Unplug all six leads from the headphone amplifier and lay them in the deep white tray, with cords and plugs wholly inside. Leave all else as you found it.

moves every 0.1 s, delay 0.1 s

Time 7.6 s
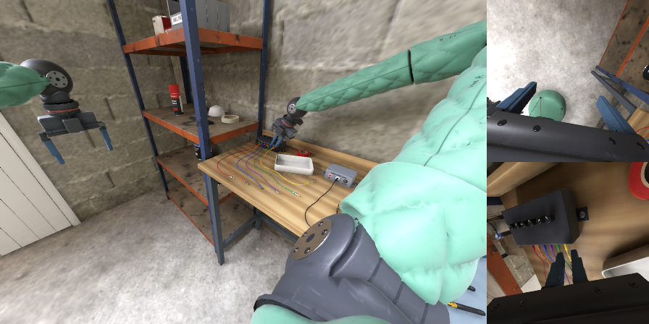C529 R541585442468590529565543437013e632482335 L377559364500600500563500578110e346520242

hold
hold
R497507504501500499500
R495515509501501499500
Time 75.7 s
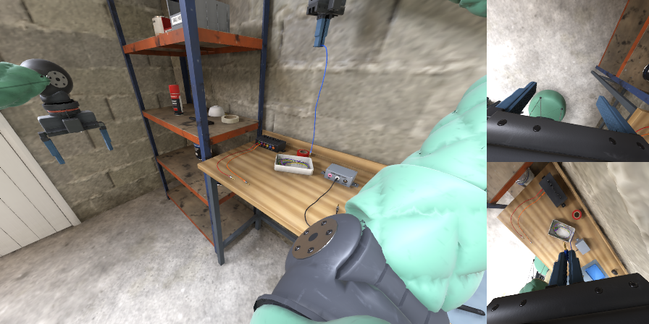C529 R567482421500600500593500536006e633478326 L377559364500600500563500578110e346520242

hold
hold
hold
hold
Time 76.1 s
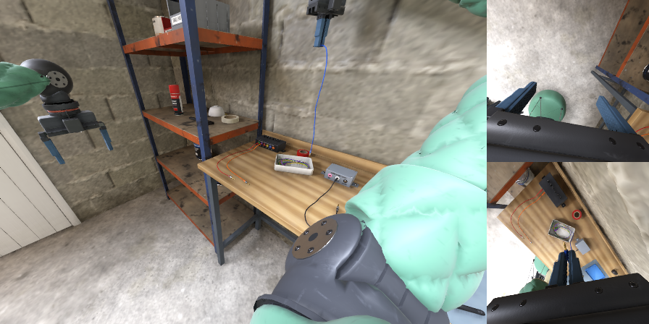C529 R567482421500600500593500536006e633478326 L377559364500600500563500578110e346520242

hold
hold
hold
R501498499500498500500e495498506
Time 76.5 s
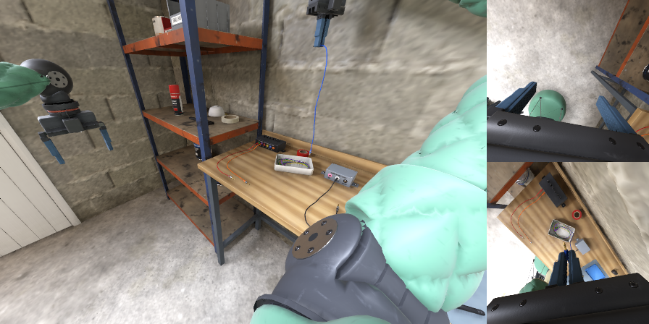C529 R567482421500600500593500536006e633478326 L377559364500600500563500578110e346520242

R504500503498492499500e492494506
R507502509497485498500e488492509
R509505515497479498500e487494514
R507507519497476498500e485493516
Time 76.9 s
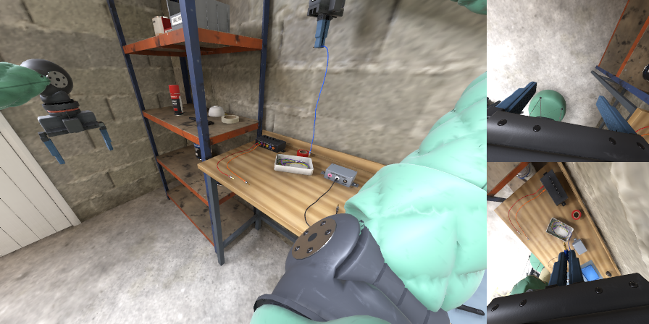C529 R569483424502600497586500550006e631475327 L377559364500600500563500578110e345521243

R500508519499479500500e487497518
R488508516502486502500
R473508512505498507500
R459508509508507511500
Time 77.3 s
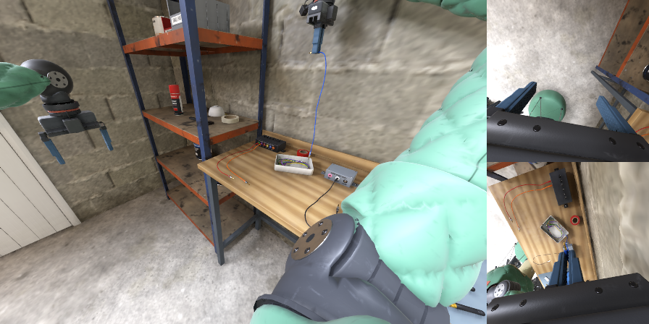C529 R566487432501600498571501570006e628476332 L377560364500600500563500578110e346520242

R448510506511514514500e499506510
R444511505512516515500e499504507
R449513504509512513500e498506510
R459516505506505510500
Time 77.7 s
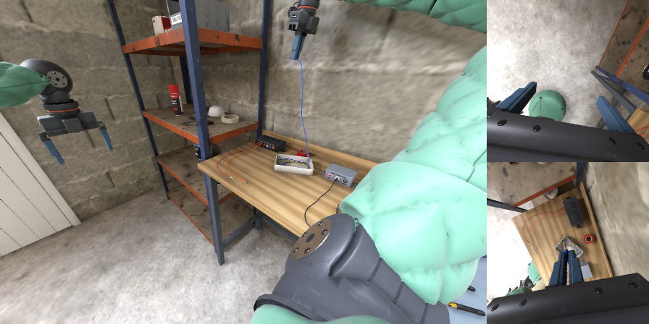C529 R545492436484598513582506557006e629478334 L377559364500600500563500578110e345520242

R476522506500492505500
R495525506495480501500
R511528504491469496500e496530537
R521527501490462492500e493526534
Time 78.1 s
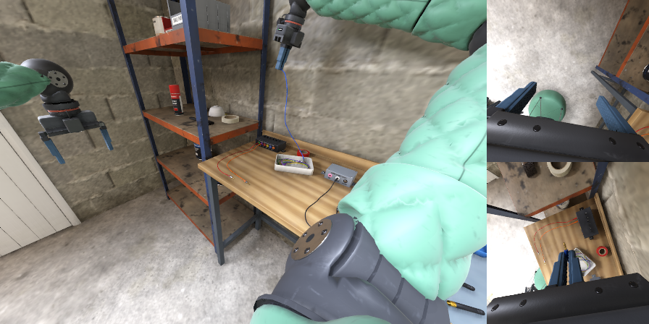C529 R538502439477597508571511570006e630488344 L377559364500600500563500578110e346520243

R525527493491460490500e494517523
R526527485494460491500e495494502
R526526476496462493500e500484486
R526525469498464495500e506486479
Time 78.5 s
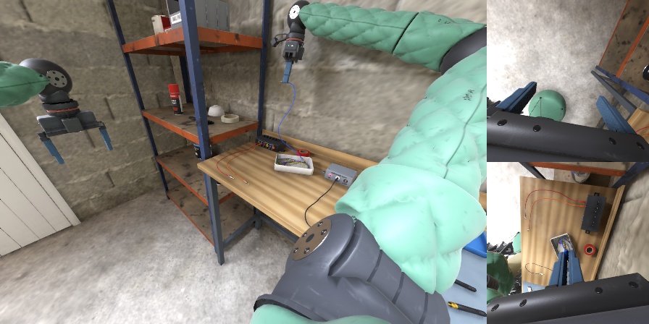C530 R548515436491599487523515596006e630489344 L377560364500600500563500578110e345520241

R525530466498466497500e510492476
R525532467498469498500e512496477
R516521479499481499500e508501489
R506507491e501502501
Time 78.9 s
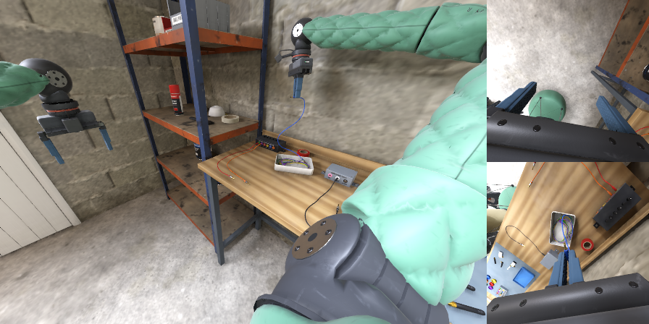C529 R558528424502598483478517596006e636487333 L377559364500600500563500578110e346520242

R500499498500499500500e496501507
hold
hold
R501497498500500500500
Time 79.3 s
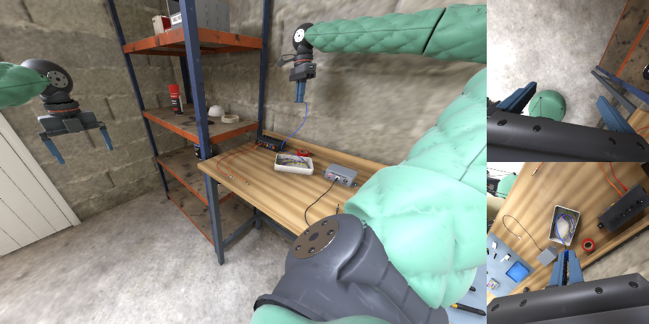C529 R558529423502598483476517595006e636486333 L377559364500600500563500577110e346520242

R501498498
hold
hold
hold
